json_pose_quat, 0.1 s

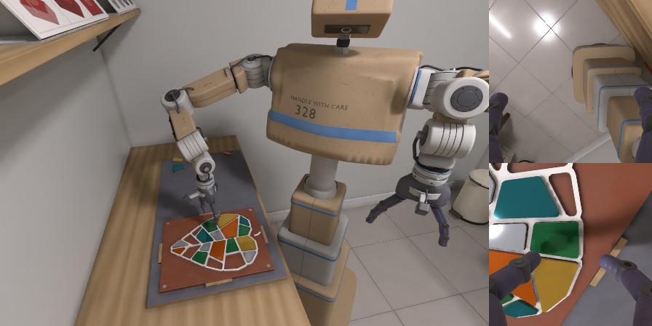R 321 -317 61, 0 0 -100, -43 -90 0, 60, tips 0 -39 146, 0 38 147. L 324 261 284, 0 0 -100, 0 -100 0, 126, tips 0 75 146, 0 -74 147. Base. Camera 868 157 753, -72 -42 -55, -49 87 -3
{"right": {"position": [0.321, -0.317, 0.061], "rotation": [0.000, 0.976, -0.219, -0.001], "gripper": 0.060, "thumb": [0.000, -0.039, 0.146], "index": [0.000, 0.038, 0.147]}, "left": {"position": [0.324, 0.261, 0.284], "rotation": [0.001, 1.000, 0.001, -0.001], "gripper": 0.126, "thumb": [0.000, 0.075, 0.146], "index": [0.000, -0.074, 0.147]}, "base": [0.000, 0.000, 0.000]}

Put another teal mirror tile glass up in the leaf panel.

{"right": {"position": [0.297, -0.357, 0.062], "rotation": [0.000, 0.949, -0.316, -0.002], "gripper": 0.061, "index": [0.000, 0.039, 0.147]}, "left": {"rotation": [0.000, 1.000, 0.001, -0.001]}}
